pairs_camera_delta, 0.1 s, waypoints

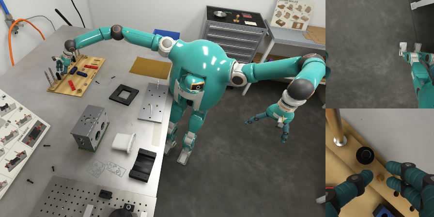R -708 -259 1272, -59 55 59, -53 -81 23, 16, tips 0 -17 146, 12 16 147, -12 16 146. L 438 92 781, -7 66 74, -86 -42 29, 126, tips 0 75 145, 12 -74 147, -12 -74 147. Base. Camera 1804, 8 -66 -75

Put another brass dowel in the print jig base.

R: position x=-2 y=+2 z=+6 rotation rx=-0.5 ry=+0.7 rz=+0.3 grip=-1 thumb thumb_x=+0 thumb_y=+1 thumb_z=+0 index index_x=+0 index_y=+0 index_z=+0 middle middle_x=+0 middle_y=+0 middle_z=+1 | L: position x=+0 y=+0 z=+0 rotation rx=+0.4 ry=-0.1 rz=+0.1 | base forward=+0 left=+0 turn_left=+0.0
